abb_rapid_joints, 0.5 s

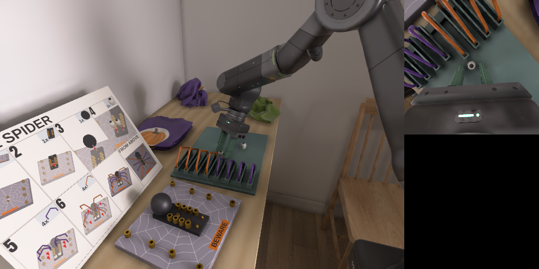R joints 33 47 71 25 62 -95, 551 -296 25, 24 28 -93, 77 -64 0, 34. Torso joints 357. Base. Camera 392 351 459, 30 -82 -48, -94 -33 -2
MoveAbsJ [33.3,46.7,70.9,24.6,62.0,-94.8], vmax, fine, tool0;
g_MoveTo 33.7;
Set_torso [357.0];
Set_base [0.0,0.0,0.0];

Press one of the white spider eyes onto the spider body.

MoveAbsJ [33.3,46.6,71.2,24.9,61.6,-95.2], vmax, fine, tool0;
g_MoveTo 7.7;
Set_base [0.1,0.2,0.0];
